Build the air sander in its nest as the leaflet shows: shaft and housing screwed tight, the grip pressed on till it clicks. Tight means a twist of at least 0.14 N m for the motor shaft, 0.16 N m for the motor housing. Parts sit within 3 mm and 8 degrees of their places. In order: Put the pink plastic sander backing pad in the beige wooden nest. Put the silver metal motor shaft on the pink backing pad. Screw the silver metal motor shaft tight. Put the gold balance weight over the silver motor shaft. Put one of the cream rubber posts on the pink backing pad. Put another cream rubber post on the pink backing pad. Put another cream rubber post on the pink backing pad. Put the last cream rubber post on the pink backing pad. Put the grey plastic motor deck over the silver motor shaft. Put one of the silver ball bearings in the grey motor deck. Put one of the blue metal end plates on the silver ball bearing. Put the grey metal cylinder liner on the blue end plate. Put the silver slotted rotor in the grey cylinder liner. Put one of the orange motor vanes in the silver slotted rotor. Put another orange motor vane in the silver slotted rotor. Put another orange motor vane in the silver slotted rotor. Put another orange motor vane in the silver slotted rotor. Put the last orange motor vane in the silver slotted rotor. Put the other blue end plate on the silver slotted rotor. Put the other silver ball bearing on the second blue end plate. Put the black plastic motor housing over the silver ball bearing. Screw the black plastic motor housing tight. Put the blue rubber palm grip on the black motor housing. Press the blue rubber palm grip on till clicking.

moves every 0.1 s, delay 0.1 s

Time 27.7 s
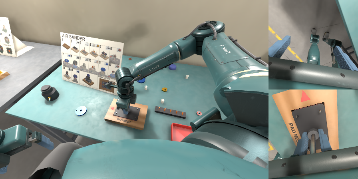C548 R495624322500600500523500597027e563541338 L425598265500600500586500551110e376532209 E470548

R500487500
R500488500
hold
hold
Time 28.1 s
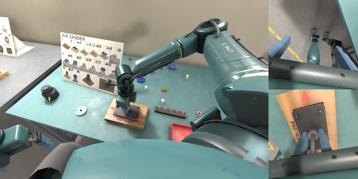C548 R495620322500600500523500597027e564539338 L425598265500600500586500551110e376532209 E470548

hold
R500503499
R500507499
R500509499
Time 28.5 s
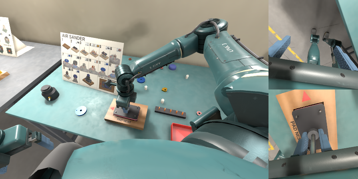C548 R495621322500600500523500597027e563539338 L425598265500600500586500551110e376532209 E470548

R500508500
R500506500
hold
hold
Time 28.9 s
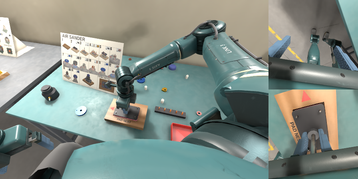C548 R494623323500600500523500597027e563541338 L425599265500600500586500551110e376532209 E470548

R500506501
hold
hold
R499505500
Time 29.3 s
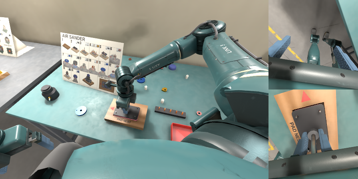C548 R494623323500600500523500597027e563541338 L425599265500600500586500551110e376532209 E470548

R499505499
R499505498
R500505497
R501505497
R502505498
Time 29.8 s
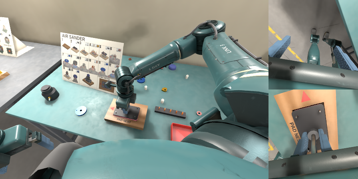C548 R494623322500600500523500597027e563541338 L425598265500600500586500551110e376532209 E470548

hold
R502505500
hold
R501505501
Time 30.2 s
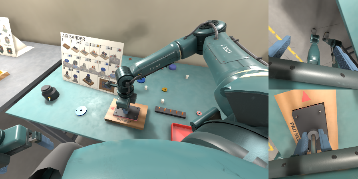C548 R495623323499600500523500597027e563541338 L425598265500600500586500551110e376532209 E470548

R500505501
R500505500
hold
R501505499
hold
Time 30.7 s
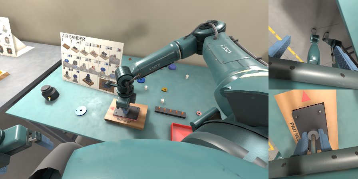C548 R494623323500600500523500597027e563541338 L425598265500600500586500551110e376532209 E470548

hold
R500496499
R500490499
R500490500
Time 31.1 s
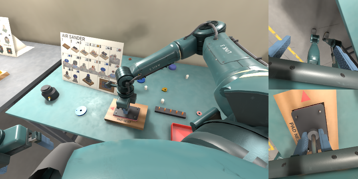C548 R495623322500600499523501597027e563541338 L425598265500600500586500551110e376532209 E470548

R500495500
hold
hold
hold
R500504501502500499500
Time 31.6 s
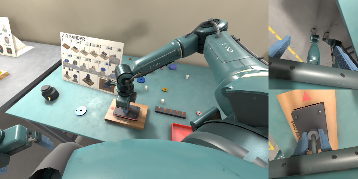C548 R495620322500600500523500597027e564540338 L425598265500600500586500551110e376532209 E470548

R500508502504500498500
R500510501
R500509500
R500506500
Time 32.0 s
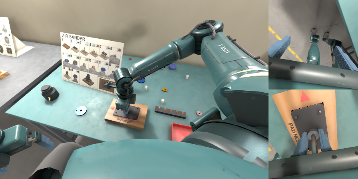C548 R495624323502600503523496597027e562541338 L425598265500600500586500551110e376532209 E470548

hold
hold
R500501501500522500500e498501500
R500501501500545500500
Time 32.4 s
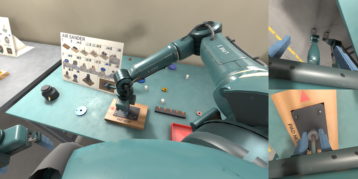C548 R495624323502600504525496597027e561541339 L425598265500600500586500551110e376532209 E470548

R500501501500556500500
R500501501500557500500
R501501501500557500500e502503500
R501501501500557501500
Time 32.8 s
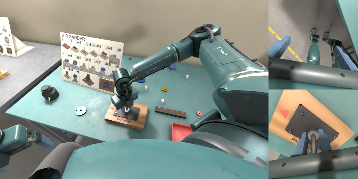C548 R495624323504600502586496551027e561543338 L425598265500600500586500551110e376532209 E470548

R501501500500557500500
R501501500500557500500
R501501500500557501500
R501500500500557500500
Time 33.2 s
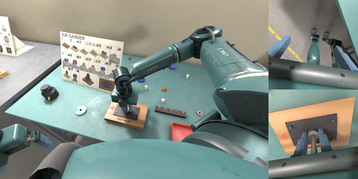C548 R495623323504600500596496473027e562544338 L425597265500600500586500551110e376531208 E470548

R501500500500556500500e505505498
R501500500500556500500
R500501500501557500500e504503499
R500501499501557500500
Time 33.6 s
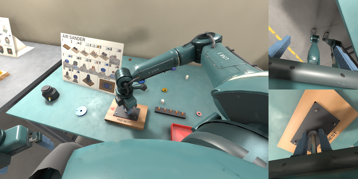C548 R495625323502600498547497412027e565549337 L425599265500600500586500551110e376532209 E470548

R500500499500556500500
R500500499500556501500
R500500499501557501500e504503499
R500500499500556500500
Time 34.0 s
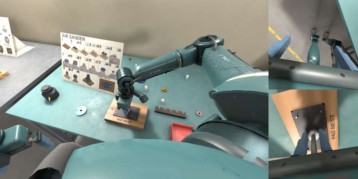C548 R495625322500600498468498405027e567551337 L425599265500600500586500551110e376532209 E470548

R500500499500556500500
R500500499500557500500
R499500500500557500500
R499500500500556500500e500505499
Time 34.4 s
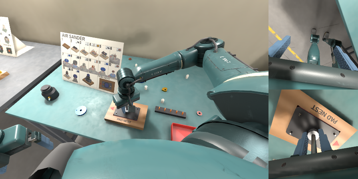C548 R495624322499600500410499457027e568553336 L425598265500600500586500551110e376532209 E470548

R499500500500557501500
R499500500500557501500
R500500500500557500500
R500500501500553500500e498506499
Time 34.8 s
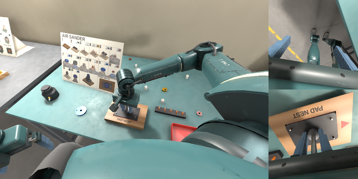C548 R495625322499600502407498536027e568556336 L425598265500600500586500551110e376532209 E470548

R500500500500534500500
R500500500
R500500500500503500500
hold
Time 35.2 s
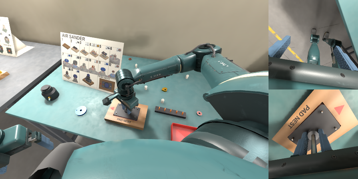C548 R495624322500600503428498570027e568557335 L425598265500600500586500551110e376532209 E470548

hold
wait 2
R500501500501499500510
R500501500501499500509
hold
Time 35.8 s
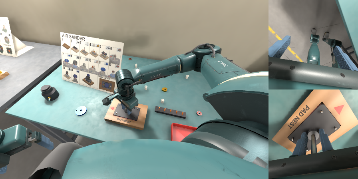C548 R495625322500600503428498570035e568557335 L425598265500600500586500551110e376532209 E470548

hold
R500499500499488500500
R501497501498467499500
R501496501499450498500
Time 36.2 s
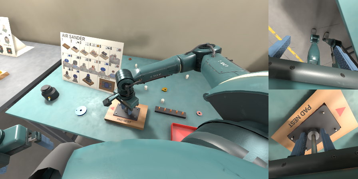C548 R495624322500600502421499561036e568557335 L425598265500600500586500551110e376532209 E470548

R500498501500444498500e496490503
R500500500500443499500
R500500500499443500500
R500500500499442500500
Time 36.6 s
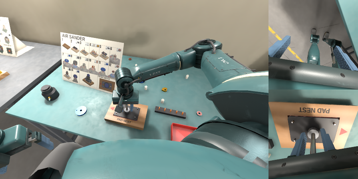C548 R495624322501600501401501486036e567554336 L425598265500600500586500551110e376532209 E470548

R500499500500442500500e498491502
R500500499500443500500
R500500500500443500500
R500500500500443500500
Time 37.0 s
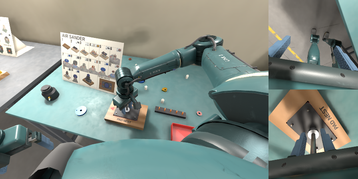C548 R495624322501600500443501418036e566551337 L425598265500600500586500551110e376532209 E470548

R499500500500443500500
R500500500500443500500e496493501
R500500500500443500500
R500500500500443500500
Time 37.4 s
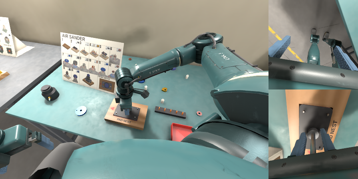C548 R495624323501600501520500402036e565549337 L425599265500600500586500551110e376532209 E470548

R500500499500443500500
R500500500500443500500e496493501
R500500500500443499500
R500500500500443499500
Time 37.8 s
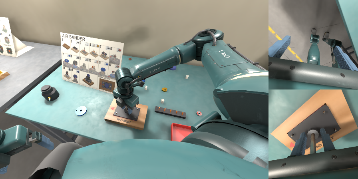C548 R495624322501600501585500448036e565546338 L425599265500600500586500551110e376532209 E470548

R500500500500443500500
R500500500500443500500
R500500500500443500500e497491501
R500500500500443500500
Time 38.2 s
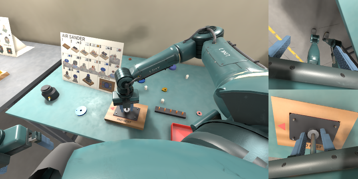C548 R495624322501600501596499527036e564544338 L425598265500600500586500551110e376532209 E470548

R500499500500443500500
R500500500500443499500
R500500500500443499500
R500500500500455500464
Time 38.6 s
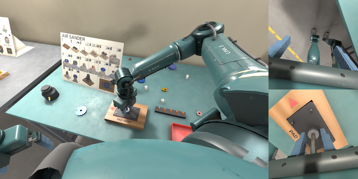C548 R495624322501600501547498588036e562542338 L425599265500600500586500551110e376532209 E470548

R500500500500477500500
hold
hold
hold
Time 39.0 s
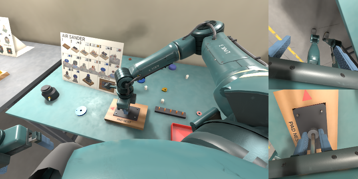C548 R495624322501600501518499598027e562541338 L425599265500600500586500551110e376532209 E470548

hold
R500500500500512500500
R500500500500534500500
R500500500500551500500e501502500
R500500500500558500500
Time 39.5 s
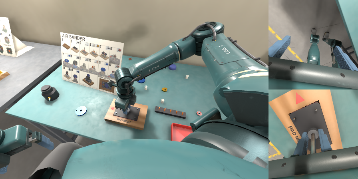C548 R495624322501600501547499588027e562542338 L425599265500600500586500551110e376532209 E470548

R500500500500558500500
R500500500500558500500
R500500500500558500500
R500500500500558501500e501504499
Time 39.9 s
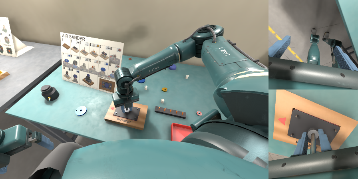C548 R495624322501600501597498525027e563544338 L425598265500600500586500551110e376532209 E470548

R500500500500558500500
R500500500500558500500
R500500500501558500500
R500500500501558500500e501506499
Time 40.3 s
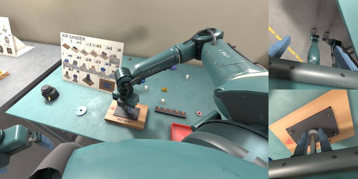C548 R495624322501600500584499446027e564546338 L425598265500600500586500551110e376532209 E470548

R500500500501558501500
R500500500500558501500
R500500500500558501500e502505499
R500500500500558500500
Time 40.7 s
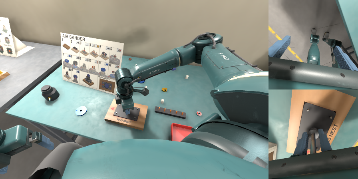C548 R495624322501600500517500401027e565549337 L425599265500600500586500551110e376532209 E470548

R500500500501558500500
R500500501501557500500
R500500501500558500500e502505499
R500500501500558500500
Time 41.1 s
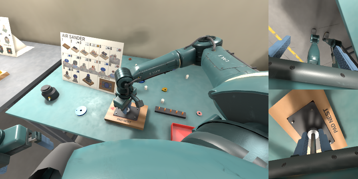C548 R495624322501600501439501421027e566551337 L425598265500600500586500551110e376532209 E470548

R500500500500558500500
R500500500501558500500e501505499
R500500500501558500500
R500500500500558500500
